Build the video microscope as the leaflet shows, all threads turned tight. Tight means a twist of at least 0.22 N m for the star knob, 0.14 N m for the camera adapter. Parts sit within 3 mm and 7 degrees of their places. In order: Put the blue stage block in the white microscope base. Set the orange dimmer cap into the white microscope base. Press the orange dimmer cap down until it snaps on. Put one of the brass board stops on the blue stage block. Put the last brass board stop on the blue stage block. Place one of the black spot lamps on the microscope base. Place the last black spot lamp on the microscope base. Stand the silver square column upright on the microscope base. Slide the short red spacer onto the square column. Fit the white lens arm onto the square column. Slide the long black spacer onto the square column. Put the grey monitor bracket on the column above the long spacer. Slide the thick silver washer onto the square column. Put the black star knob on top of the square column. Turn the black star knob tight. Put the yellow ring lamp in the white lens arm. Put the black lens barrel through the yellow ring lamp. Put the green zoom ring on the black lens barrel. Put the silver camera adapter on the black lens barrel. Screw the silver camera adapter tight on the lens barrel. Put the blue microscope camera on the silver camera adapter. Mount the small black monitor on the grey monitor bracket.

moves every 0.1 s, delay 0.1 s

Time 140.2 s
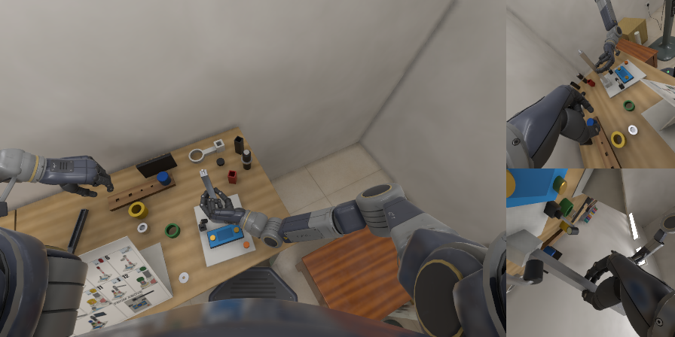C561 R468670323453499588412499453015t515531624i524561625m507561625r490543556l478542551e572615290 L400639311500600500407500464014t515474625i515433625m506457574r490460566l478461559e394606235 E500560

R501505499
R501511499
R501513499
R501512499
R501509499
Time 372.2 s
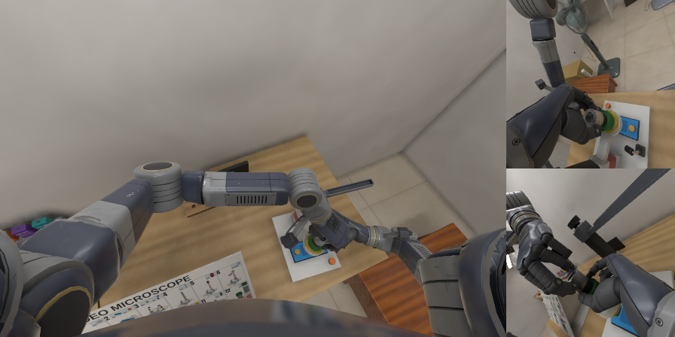C561 R551670287411507455455497589017t521524624i521567625m506545563r490543556l478541551e599616234 L549661285499600508415495553030t516476624i524432626m506430625r490458557l478459552e454607301 E500560

L500498497499553503500
L500498497499553504500t498497499r500500501l500500501
L499499497500553504500t498494499
L499499497500554503500t498491498i499503499m500502499r500500499l500500499e557475483
L499498497500554504500t498490498i499504499m500503499r500499497l500499498
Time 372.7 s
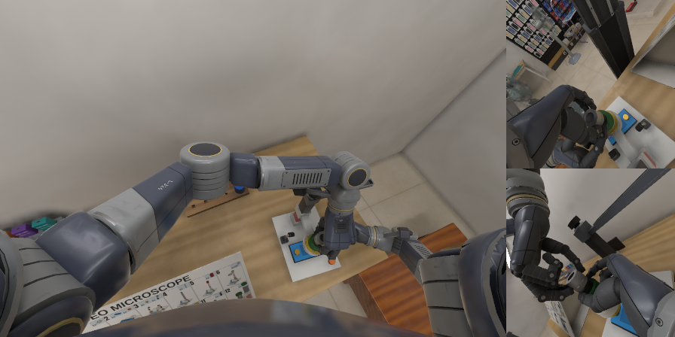C561 R551669287411507455455496589017t521524624i521567625m506545563r490543556l478541551e599616234 L549660285500600508508492599031t516477624i524432625m506431625r490459561l479460555e481594302 E500560

Rt508532488i499471488 L499498497500541503500t499495499i500502500m500501500r500500499l500500499
L499499496500520502500t500501500i501500500m500500501r500500501l500500501
Ri501472489 Lt500502500i500499500m500498500
Rt507532488i504475491 Lt499503500i500497500m500497500
Lt499504500i499496500m500495500
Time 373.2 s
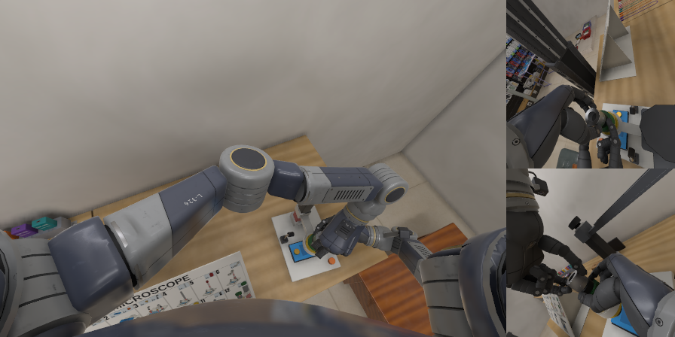C561 R551669287411507455455496589017t521524624i515567625m506545563r490543556l478541551e598616234 L549660285500600507561495579033t517478624i524431626m506430625r490459560l478460555e497588294 E500560

Lt499507500i500492500m500494500r500500502l500500501
Rt505531488i505474490 Lt499505500m500495500l500500502
Lr500500502
Rt504530489i504473490 Lt499500500r500500502l500500502
Ri503471489 Lm500499500r500500502
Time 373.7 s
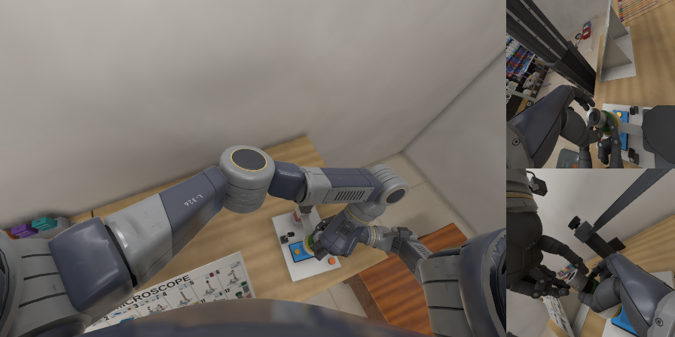C561 R551669287411507455455496589016t522525624i517568625m506545563r490543556l478541551e599616234 L549660284500600507561495579047t516485624i524422626m506423625r490459562l478460556e497588294 E500560

L498499499500488499500r500500502
L498500499500467497500l501500501e472510519
Rt503529489i504472489 L498500500500453496500r500501501
L498499500500448496500r500501501
L498499499500447496500l500501501e445523515
